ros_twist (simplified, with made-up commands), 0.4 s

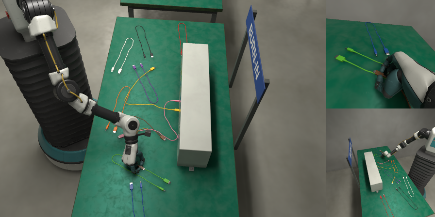R 175 -748 -1, 28 -38 -88, -80 -59 0, 2, tips 18 34 106, 18 57 108, 7 45 62, -10 43 56, -22 42 51. Base. Camera -49 -1307 1344, 29 50 -82, 88 -47 3

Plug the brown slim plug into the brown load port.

twist: {linear: {x: 0.000, y: 0.000, z: -0.015}, angular: {x: 0.00, y: 0.00, z: 0.00}}
gripper: {position: 0.000}
thumb: {thumb_x: -0.003, thumb_y: -0.029, thumb_z: 0.021}
index: {index_x: -0.006, index_y: 0.025, index_z: 0.021}
middle: {middle_x: 0.000, middle_y: 0.000, middle_z: 0.000}
ring: {ring_x: 0.000, ring_y: 0.000, ring_z: 0.000}
little: {little_x: 0.000, little_y: 0.000, little_z: 0.000}
cmd_vel: {linear: {x: 0.000, y: 0.000}, angular: {z: 0.000}}
